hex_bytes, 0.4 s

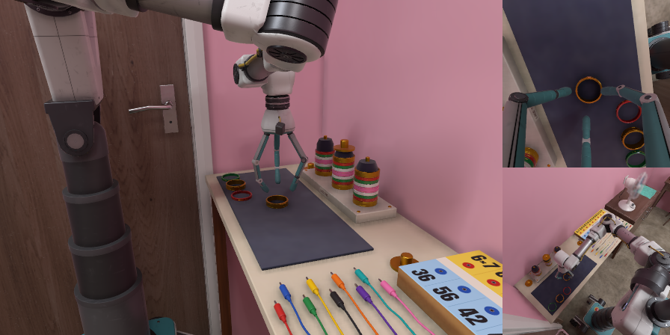R 60 359 902, 0 100 0, -87 0 50, 62, tips 0 -37 199, 32 19 199, -32 19 199. Base. Camera 416, -1 32 95, 100 4 0

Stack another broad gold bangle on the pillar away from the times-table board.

80F800817800800800A56800800800800800800800800800800800800
